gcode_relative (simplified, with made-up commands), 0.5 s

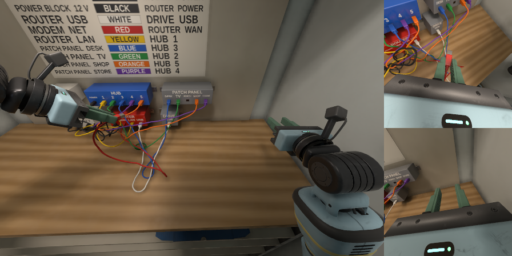R 530 -270 213, 98 0 -20, 0 -100 -1, 34. L 496 226 253, 51 -50 -70, -69 -72 1, 14. Base. Head 0 40. Camera 188 0 475, 76 0 -64, 0 -100 0

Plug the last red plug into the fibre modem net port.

T2 G91 G1 X21.9 Y137.4 Z6.4 A0.3 B0.1 C19.6 S0.0
